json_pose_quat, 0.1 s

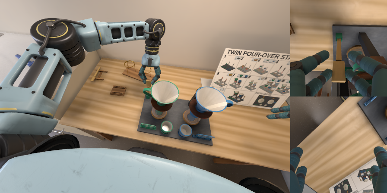R 301 -441 1021, 0 0 -100, 63 78 0, 112, tips 19 -66 131, 19 66 132, -19 66 132, -19 -66 131. L 473 64 945, -33 -1 -94, 3 -100 0, 30, tips 18 23 131, 19 -23 131, -19 -18 131, -19 19 131. Base. Head 12 57. Camera 121 12 1341, 53 11 -84, 20 -98 0
{"right": {"position": [0.301, -0.441, 1.021], "rotation": [0.002, -0.335, -0.942, 0.000], "gripper": 0.112, "thumb": [0.019, -0.066, 0.131], "index": [0.019, 0.066, 0.132], "middle": [-0.019, 0.066, 0.132], "ring": [-0.019, -0.066, 0.131]}, "left": {"position": [0.473, 0.064, 0.945], "rotation": [0.003, 0.986, 0.014, -0.166], "gripper": 0.030, "thumb": [0.018, 0.023, 0.131], "index": [0.019, -0.023, 0.131], "middle": [-0.019, -0.018, 0.131], "ring": [-0.019, 0.019, 0.131]}, "base": [0.000, 0.000, 0.000], "head": [0.202, 1.001]}

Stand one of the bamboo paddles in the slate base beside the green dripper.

{"right": {"gripper": 0.111, "index": [0.019, 0.065, 0.132], "middle": [-0.019, 0.065, 0.132]}, "left": {"position": [0.473, 0.063, 0.934], "middle": [-0.019, -0.016, 0.131], "ring": [-0.019, 0.017, 0.130]}}
